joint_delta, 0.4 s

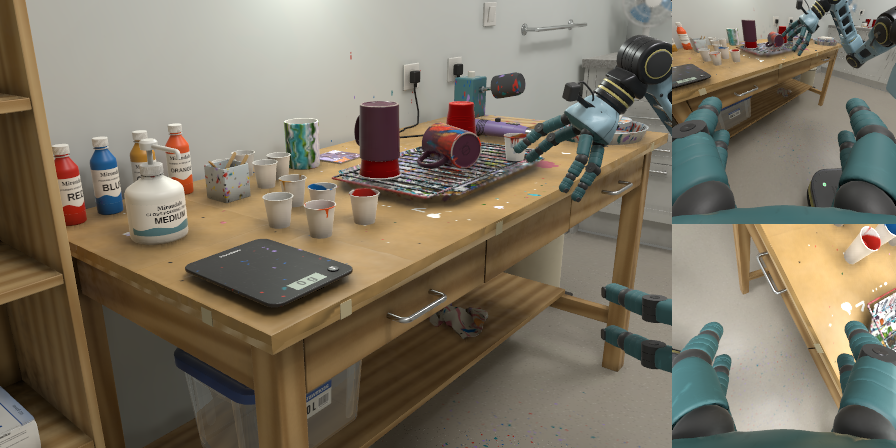R joints -30 50 71 138 76 -100 75, 347 -454 256, 62 -6 -79, 28 -92 29, 112, tips 19 -65 131, 19 65 131, -19 65 131, -19 -65 131. L joints 23 28 -4 111 -69 87 -138, 421 92 272, -7 -98 -17, -100 7 3, 112, tips 19 66 131, 19 -66 131, -19 -66 131, -19 66 131. Torso joints 530. Camera 735 558 525, -3 -94 -33, -100 4 -3

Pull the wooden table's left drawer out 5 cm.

R482471422502494562435466t500520500i500481500m500481500r500519500 L500500500499500500500500
